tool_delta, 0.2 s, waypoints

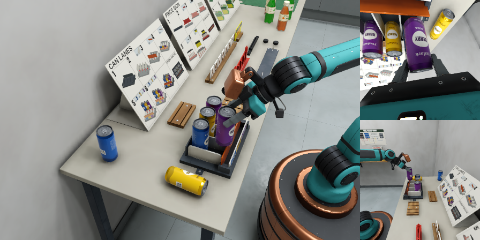R 143 649 738, -72 70 3, -4 -1 -100, 56. Camera 861, 0 67 74, 100 1 0

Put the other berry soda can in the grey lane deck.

R505445487499500498490
